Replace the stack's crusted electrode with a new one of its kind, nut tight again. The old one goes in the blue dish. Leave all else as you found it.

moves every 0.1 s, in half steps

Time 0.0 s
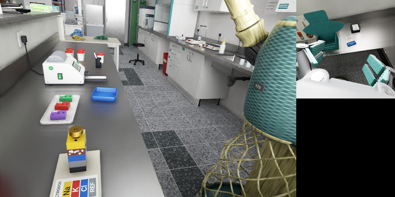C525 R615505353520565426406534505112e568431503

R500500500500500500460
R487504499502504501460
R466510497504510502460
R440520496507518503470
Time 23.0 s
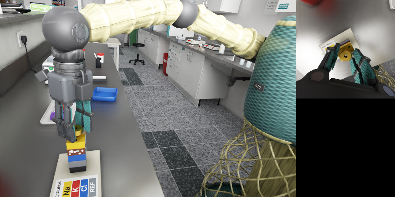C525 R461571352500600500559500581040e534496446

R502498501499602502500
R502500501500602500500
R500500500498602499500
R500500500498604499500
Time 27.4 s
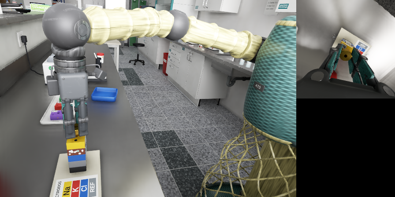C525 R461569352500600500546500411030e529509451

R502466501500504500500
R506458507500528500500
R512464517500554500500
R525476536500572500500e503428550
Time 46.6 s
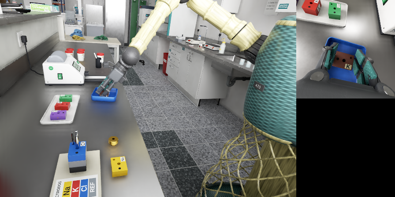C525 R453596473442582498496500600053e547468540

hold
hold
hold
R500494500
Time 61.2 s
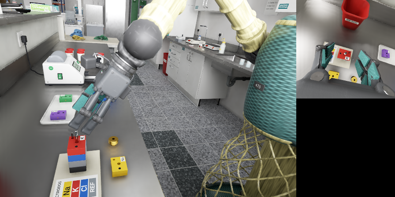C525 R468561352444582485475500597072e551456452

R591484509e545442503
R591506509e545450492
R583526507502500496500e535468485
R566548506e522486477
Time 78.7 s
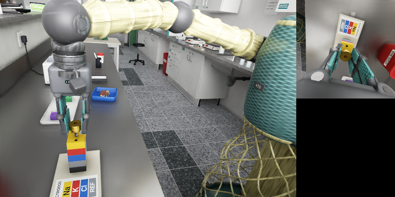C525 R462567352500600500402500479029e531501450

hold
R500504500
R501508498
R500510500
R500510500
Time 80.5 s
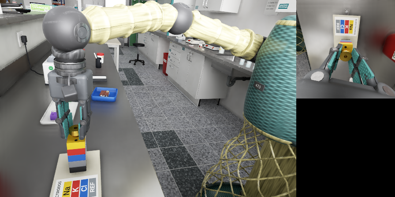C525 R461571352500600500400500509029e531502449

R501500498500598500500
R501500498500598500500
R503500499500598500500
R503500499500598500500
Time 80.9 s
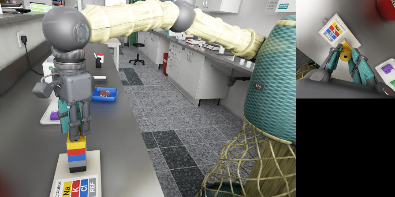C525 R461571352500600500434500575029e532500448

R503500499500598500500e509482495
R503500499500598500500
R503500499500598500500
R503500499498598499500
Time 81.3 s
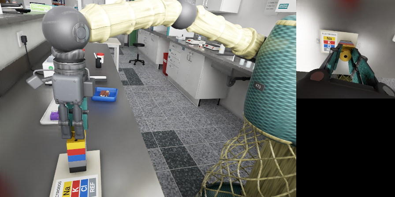C525 R461571352500600500503500600029e534497447

R503500499498596499500
R503500499500598500500
R503500497500598500500e511480485
R503500497500596500500
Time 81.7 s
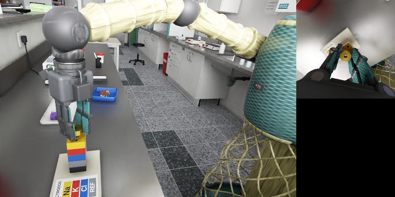C525 R461571352500600500570500571029e535493445

R502500496500596500500
R501500498500598500500
R501500498499598502500
R502500496500598500500
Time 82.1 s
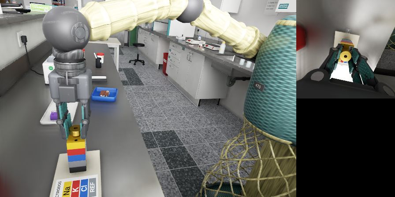C525 R461571352500600500600500505029e537490443

R502502496500588500511
R502500496
R501500498500492500500
R500498500500444500500e487518518
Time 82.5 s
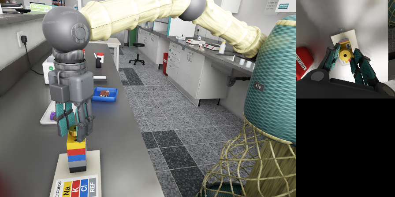C525 R462571351500600500596500471040e538489441

R499498502500412500500e478532529
R498500504500400500500e478534529
R500500500500398500500
R501500498500398500500
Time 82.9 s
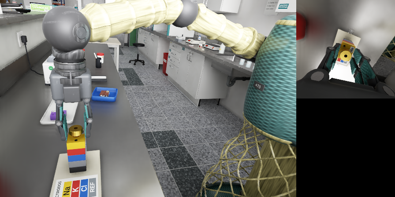C525 R461571352500600500591500542040e534496446

R501500498500398500500
R502500501500398500500
R501500503500398500500
R500500500500398500500
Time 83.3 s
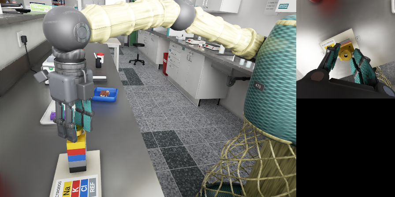C525 R462571352500600500535500594040e532499448

R500500500500398500500
R500500500500398500500
R500500500500398500500
R500500500502398501500
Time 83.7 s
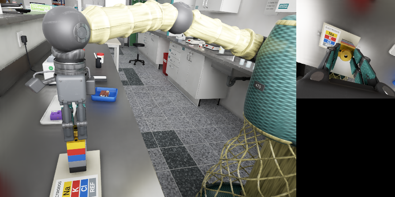C525 R461571352500600500458500591040e531502449

R500498500502398501500
R501498498500398500500
R503500499500398500500
R502502501500398500500
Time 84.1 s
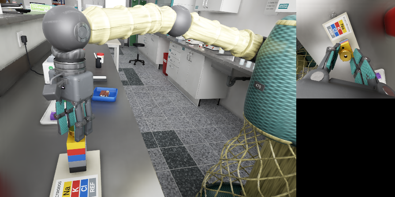C525 R462570352500600500406500534040e530505450

R500500500500398500500
R500498500500398500500
R500498500500398500500
R500500500502398501500
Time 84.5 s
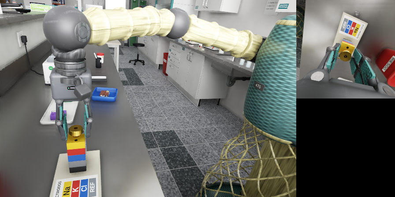C525 R462570352500600500409500458040e529507451

R500502500502398501500
R500502500500398500500
R500498500500398500500
R500498500500398500500
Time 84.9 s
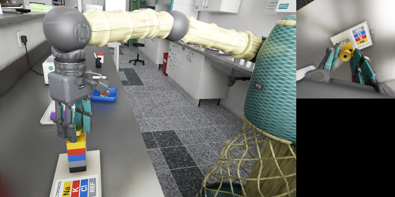C525 R461571352500600500465500406040e529510451

R502500501500398500500
R503500499502400501500
R500500500502418501500
R500500500500448500483
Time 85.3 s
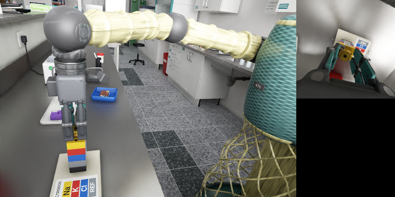C525 R462571352500600500536500407040e529511452

R500500500500476500500
R500500500500496500500
hold
hold
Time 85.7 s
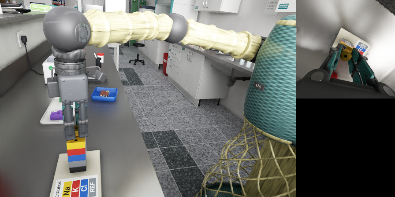C525 R461571352500600500545500410029e529512452

R501500498500544500500
R501500498500584500500
R501500498500596500500
R501500498498598499500
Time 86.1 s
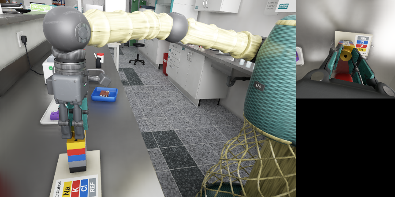C525 R461571352500600500496500400029e529511451

R501500498498600499500
R501500498500600500500
R501500498500600500500
R501500498497598501500
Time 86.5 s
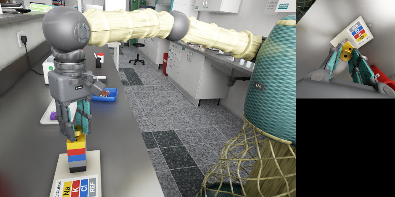C525 R461571352500600501435500424029e529509451

R501500498497598501500
R501500498498600499500
R501500498500600500500
R501500498500598500500
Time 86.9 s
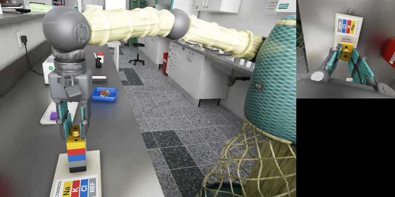C525 R461571352500600500400500500029e530507451

R501500498500598500500
R501500498500598500500
R501500498499600502500
R501500498499600502500
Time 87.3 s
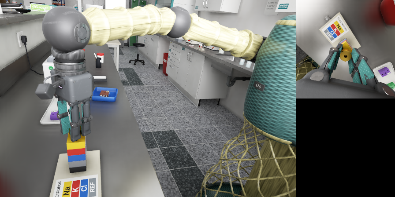C525 R461571352500600500427500568029e530506450

R501500498500600500500
R501500498500600500500e507484494
R501500498499602502500
R501500498499604502500
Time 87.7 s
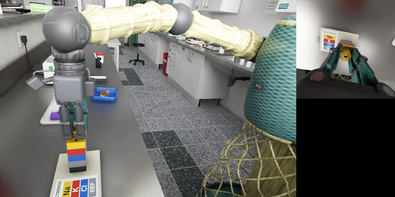C525 R461571352500600500496500600029e531503449

R501500498498604499500
R501500498498604499500
R501500498498604499500
R501502498500604500500
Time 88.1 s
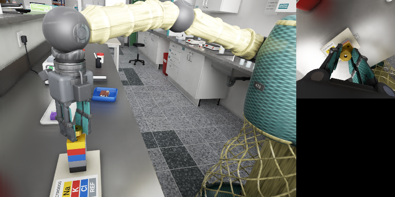C525 R461571352500600500569500573029e532500448

R501502498499604502500
R501502498499604502500
R501502498500604500500
R501502498498604499500
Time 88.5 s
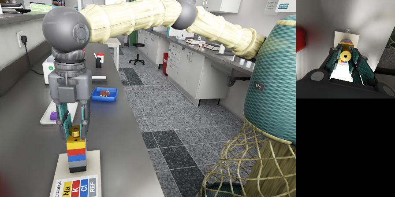C525 R461571352500600500600500501029e533497447

R501500498499582502511e507482494
R501500498500532500500
R501498498500478500500
R499498502500432500500
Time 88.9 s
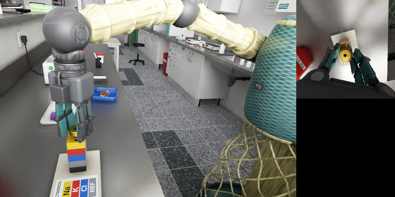C525 R462571351500600500597500475040e534496446

R499498502500406500500
R499500502500398500500
R501500498500398500500
R503500499500398500500
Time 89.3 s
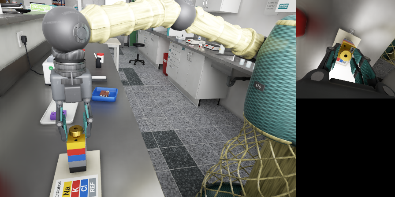C525 R462571351500600500588500547040e533499448

R499500502500398500500
R499498502500398500500
R500500500500398500500
R500500500500398500500
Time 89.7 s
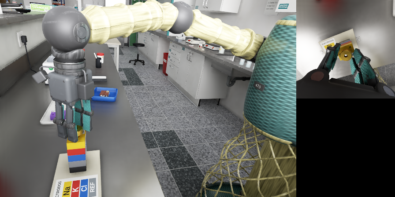C525 R461571352500600500529500596040e531502449

R500500500500398500500
R500500500499398502500
R503500499499398502500
R503500499502398501500
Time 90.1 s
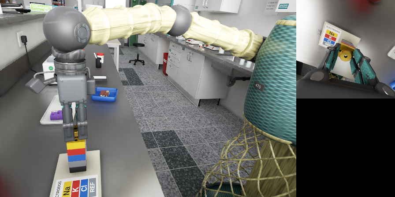C525 R462571352500600500453500588040e530505450

R500500500502398501500
R500500500500398500500
R500500500500398500500
R500500500500398500500
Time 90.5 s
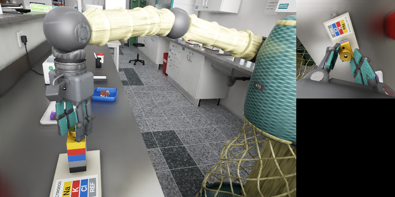C525 R462571352500600500404500529040e530507451

R500500500502398501500
R502500501502398501500
R502500501500398500500
R500498500500398500500
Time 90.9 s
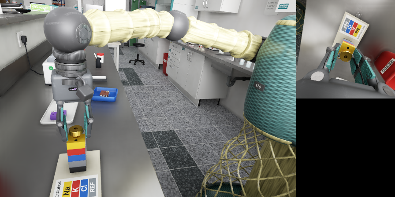C525 R462571352500600500412500453040e529509452

R498498499500398500500
R500500500502398501500
R502500501502398501500
R500500500500398500500
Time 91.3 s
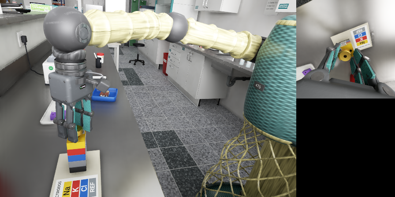C525 R462571352500600500471500404040e529511452

R500500500500398500500
R501500498502402501500
R501500498502428501500
R500500500500458500483
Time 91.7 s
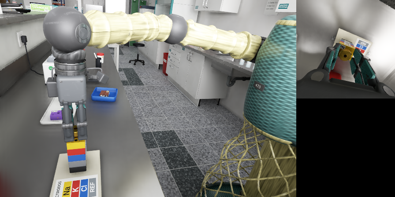C525 R462571351500600500538500408040e528513452

R500500500500482500500
R500500500500498500500
R501500498500504500500
hold
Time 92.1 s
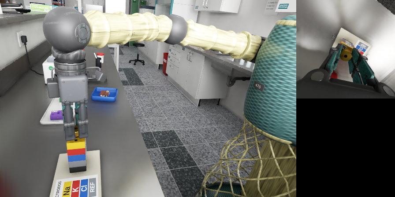C525 R461571352500600500544500410030e528513452

hold
R501500498500542500500
R501500498500584500500
R501500498500598500500
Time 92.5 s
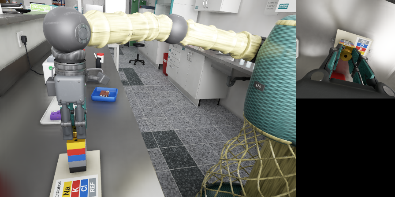C525 R461571352500600500515500401030e528512452

R501500498498600499500
R501500498498600499500
R501500498500600500500
R501500498500600500500
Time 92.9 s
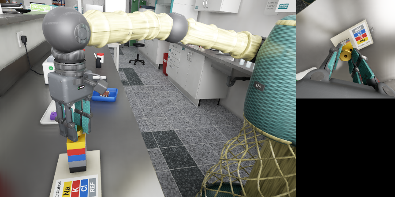C525 R461571352500600500450500413030e529511451

R501500498499600502500
R501500498497600501500
R501500498497598501500
R501500498499598502500
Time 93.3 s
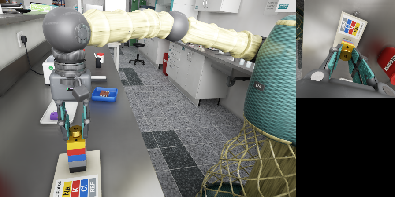C525 R461571352500600500402500480030e529509451

R501500498500598500500
R501500498500598500500
R501500498499600502500
R501500498499600502500
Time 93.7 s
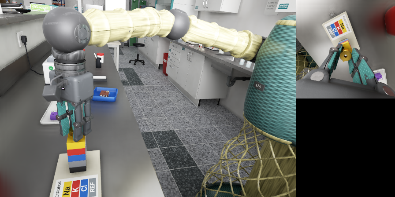C525 R462571352500600500415500553030e529508451

R501500498500598500500
R501500498500598500500
R501500498500600500500
R501500498500600500500
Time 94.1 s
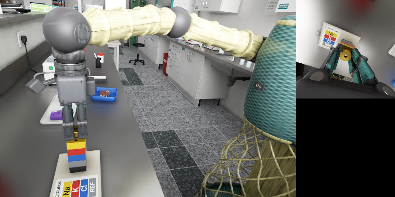C525 R462571352500600500475500597030e530506450

R501500498500602500500
R501500498499604502500e505482498
R501500498499604502500
R501500498500604500500
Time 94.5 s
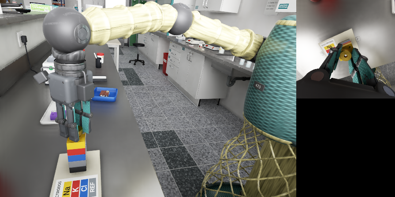C525 R462571352500600500551500586030e531503449

R501500498498604499500
R501500498498604499500
R500500500500604500500
R501502498500604500500
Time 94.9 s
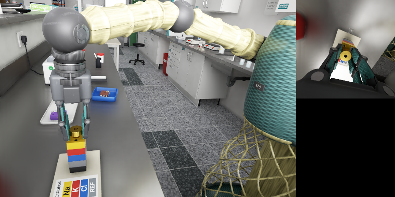C525 R461571352500600500597500523030e532500448

R501502498500604500500
R501500498500586500511
R503500499500536500500
R502498501500482500500
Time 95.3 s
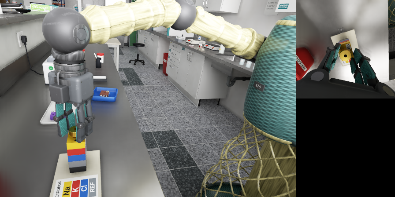C525 R462571351500600500594500467041e533498447

R499498502500438500500
R500500500500410500500
R500500500500398500500
R500498500499396502500
